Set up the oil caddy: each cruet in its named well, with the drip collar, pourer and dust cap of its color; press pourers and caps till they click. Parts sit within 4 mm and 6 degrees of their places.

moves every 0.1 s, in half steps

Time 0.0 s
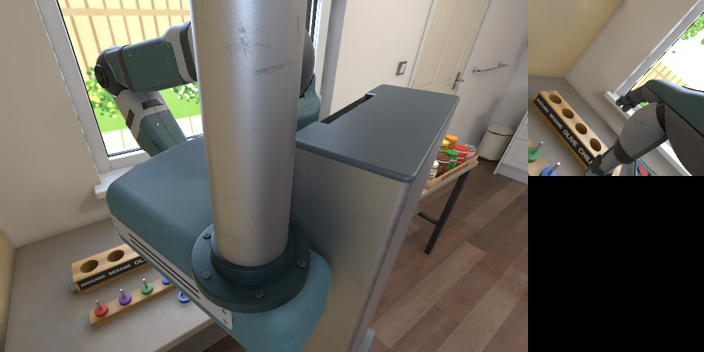C532 R441623377461588525430454555096t515488623i521606624m504606625e433527388

Rt500501500i500499500m500499500
R490500507t500512501i500488501m500488500
R474500520t500512501i500486501
R452498535t500514501i500487500m500488500
R433498549t500511500i500495500m500488500
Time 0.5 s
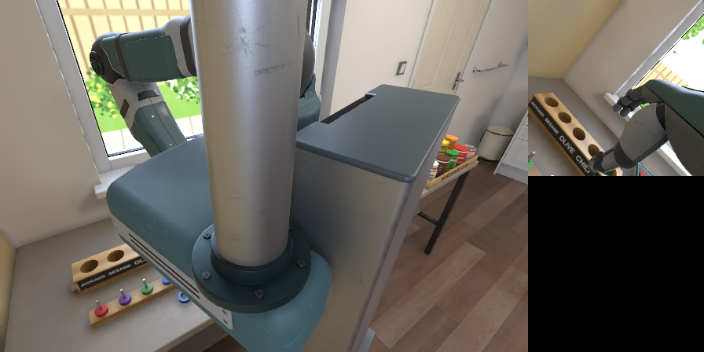C532 R433623382460588525430453555074t515502625i521590625m504593625e432521388

R415498562t500514501i500492501m500495500
R404496572t500504500i500496500m500496500
R441494583500508500500t501513499i500490499m500496499
R507492595500522500500t502526495i499482498m500490498
R559494600500532500500t500496500i500502500m500499500
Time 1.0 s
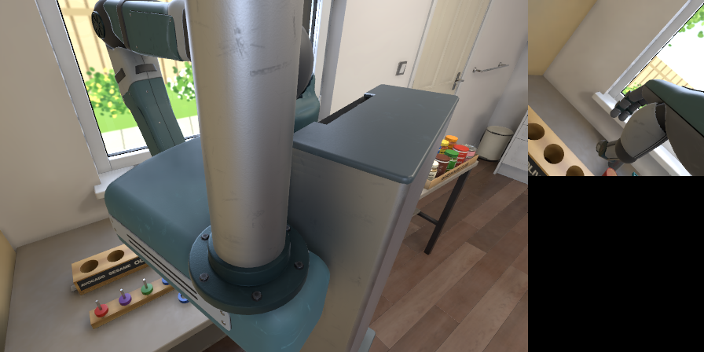C532 R421622404463589529436454562036t516526623i521574625m504581624e436506393

R583498600500536500500
R593500592500536500500
R598502585502536499500
R608502574499536498500
R619502559496536497500
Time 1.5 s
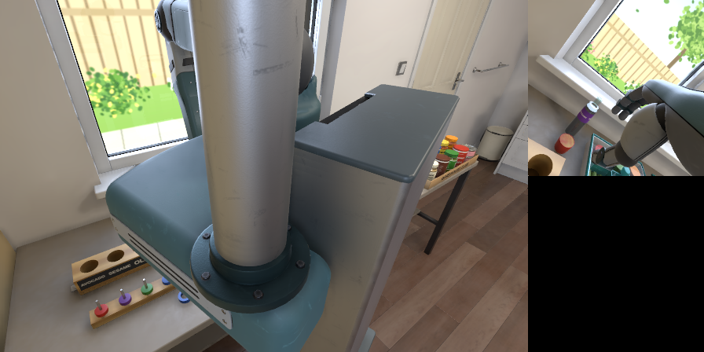C532 R446622427475589538460455580061t515509625i521585625m504585625e457505411

R625502545496536496500
R629502534493536495500
R630502518488536495500
R631502504486536494500
R632502488482536495500
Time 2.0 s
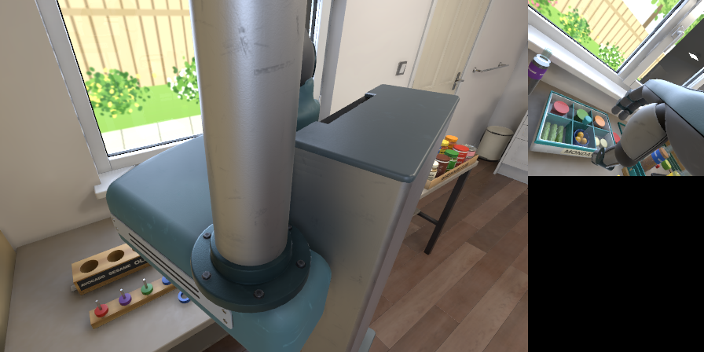C532 R481623434492593535487464593061t515509625i521585625m504585625e484502421

R629502472480536496500
R623502459478536495500
R616504451474534497500
R613504457473536500500
R610504470474534502500
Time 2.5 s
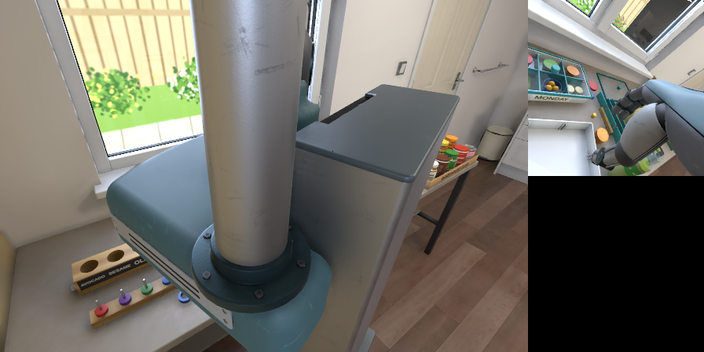C532 R512624424501599514519486597061t515509625i521585625m504585625e513495421

R614506495475534503500
R622508522478532504500
R625508541484528504500
R622508549492524502500
R607508545497520499500
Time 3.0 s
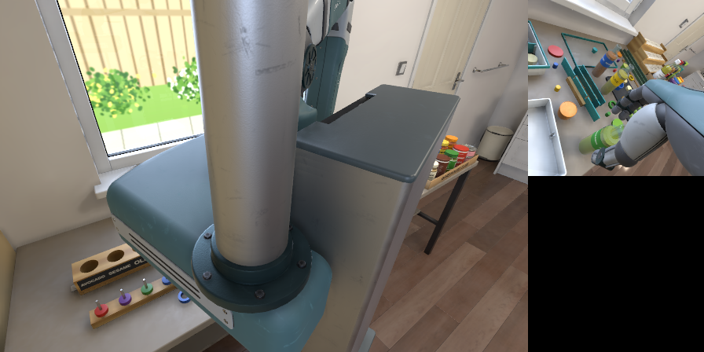C532 R543627433500600500544500590061t515509625i521585625m504585625e535486412

R588510537500514500500
R563510527502510499500
R539510516502506499500
R519508506
hold
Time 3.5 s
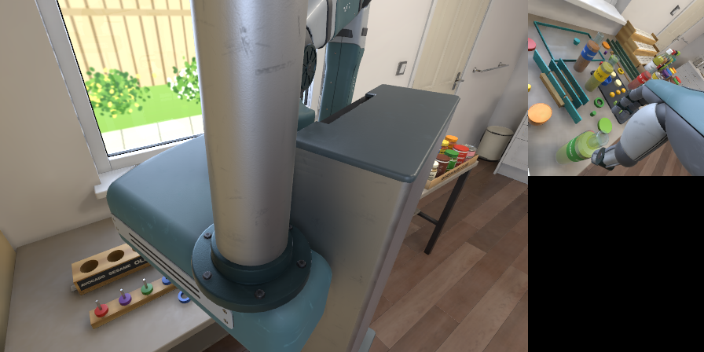C532 R555629439500600500550500587061t515509625i521585625m504585625e542488409

R502500499
R502500499500500500500
R500500500
Rt500501500i500499500m500499500
R502510499t500504500i500497500
R504526496t501516499i500490500m500495500
R504546496500502500500t500507500i500495500m500497500
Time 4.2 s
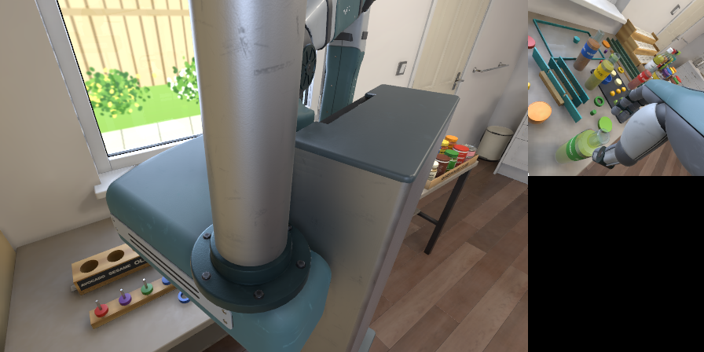C532 R555632438500600500550500586053t516514625i521581625m504584625e543491410

R503566496t501516497i500489499m500492499
R502574499t499492500i500504500m500501500
R500570500
R499552498
R499532498m500501500
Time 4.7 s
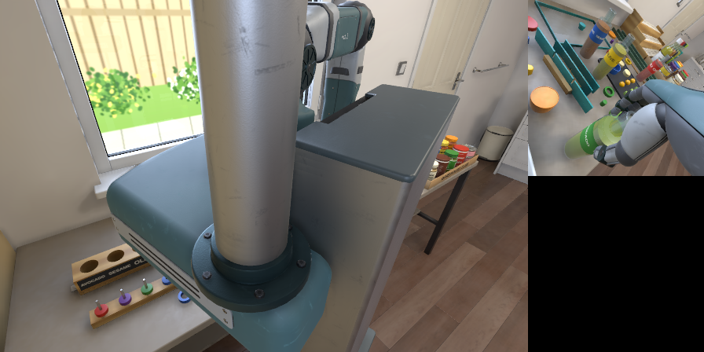C532 R556649438500600500551500586054t515513624i521581625m504582625e545508412

R500516500
hold
hold
Rt500502500i500499500m500499500
Rt500513500i500488500m500488500
hold
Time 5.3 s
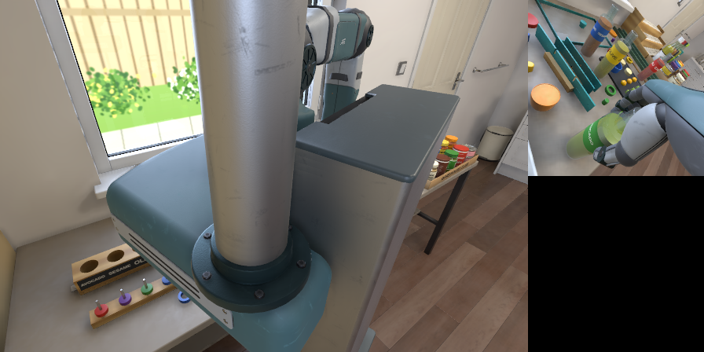C532 R556651438500600500551500586049t515515625i521579626m504579625e545510412

Rt500501500i500499500m500499500
Rt501506499i500497499m500502500
Rt502516497i500491498m500498499
Rt502523494i499486497m500494498
R500492500t502521495i499486497m500494498
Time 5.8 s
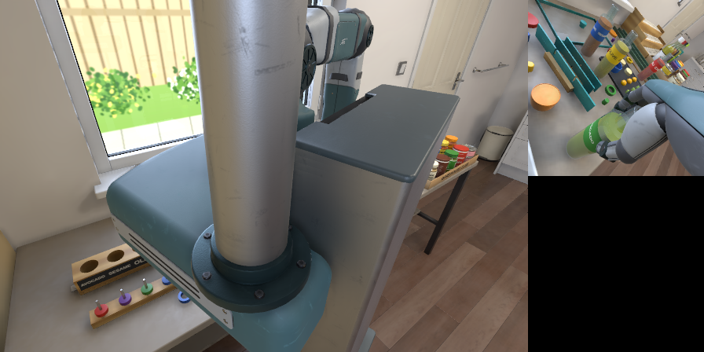C532 R556651438500600500551500586039t515521624i521575625m504575625e545510412

R500478500t502523494i499482496m500491498
R497456499t502522495
R495434498
R478412495500496500500m501493498
R454398492500490500500
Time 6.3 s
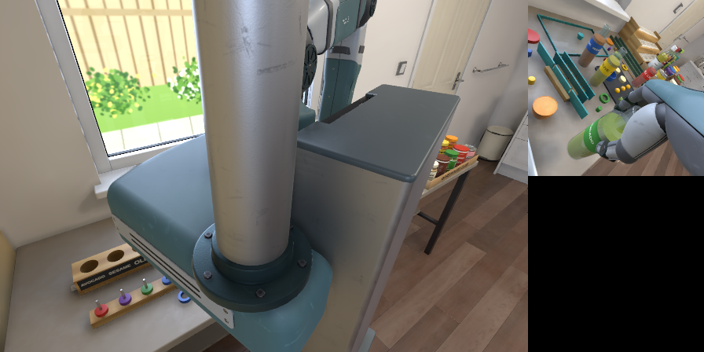C532 R552634437500600500549500587038t515520624i521574625m504574625e543496411

R427406483500484500500
R402428477500480500500
R386448474500476500500
R378460474498472501500
R375466473498468501500
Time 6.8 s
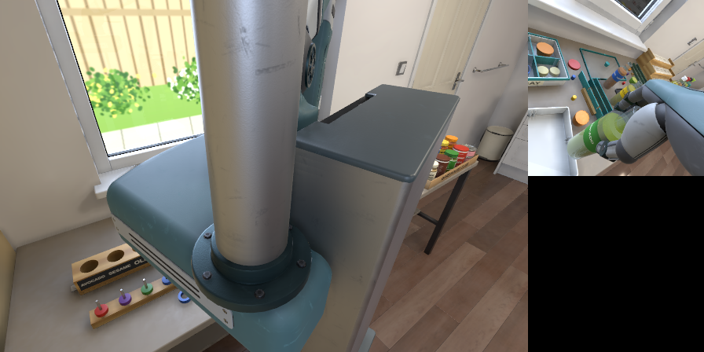C532 R525618429500600500529500596038t515520624i521574625m504574625e526479412

R373466474500466500500
R372466476501464502500
R371468479501462502500
R369468484498458501500
R368466490498456501500
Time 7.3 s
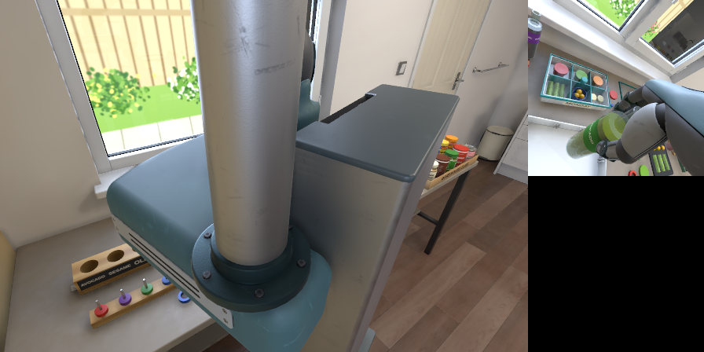C532 R492609423501600500493500600038t515520624i521574625m504574625e500471413

R368466490501458502500
R367468488501458502500
R367468483498458501500
R369468475498458501500
R372468463501460502500
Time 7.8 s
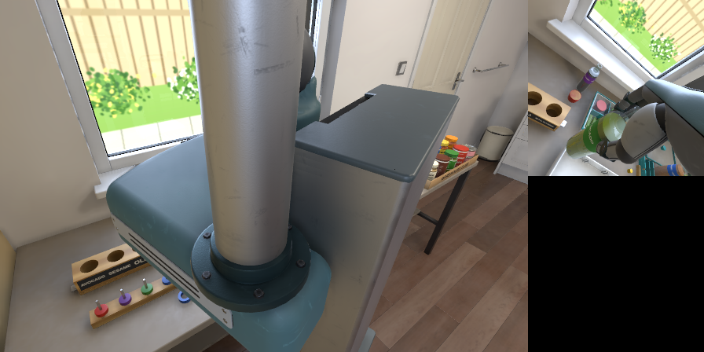C532 R459600417501600500455501589038t515520624i521574625m504574625e474460400

R374466453501460502500
R375464450499462503500
R375464450499462503500
R375466455499464503500
R373466460498466501500
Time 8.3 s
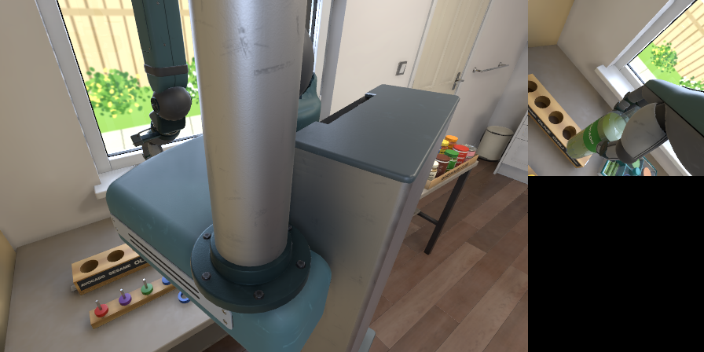C532 R428591404501600500428500569038t515520624i521574625m504574625e460452381

R370464464498470501500
R371464466501472502500
R372466467501474502500
R370466466500476500500
R370468468498478501500
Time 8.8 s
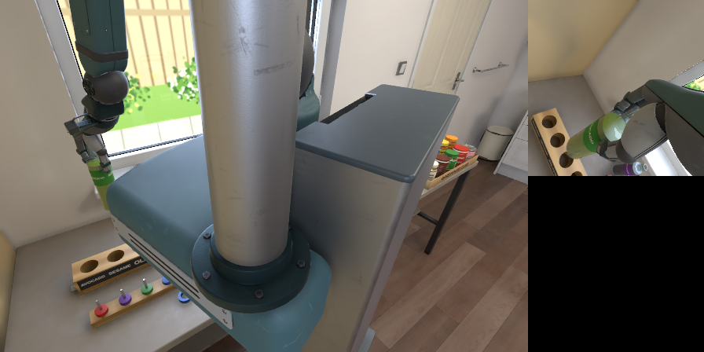C532 R395582395501600500413501549038t515520624i521574625m504574625e453449367

R373470469499480503500t501523494i500484496
R387474471499484503500
R407480475501488502500
R433488482501492502500
R456496488501494502500
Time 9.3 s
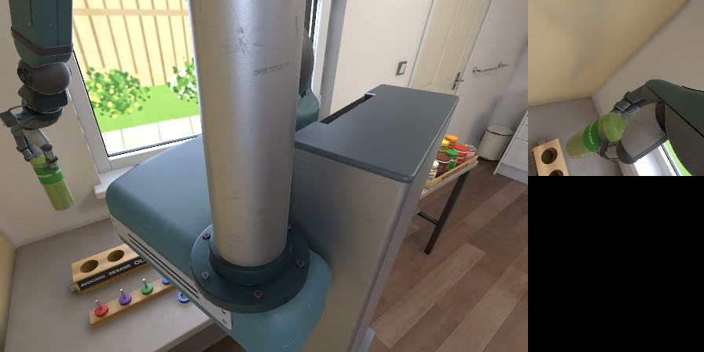C532 R371578388500600500407500538038t514520624i522574625m504574625e446452362

R479498493
R492498497
hold
hold
R500500500
R500506500e500506500
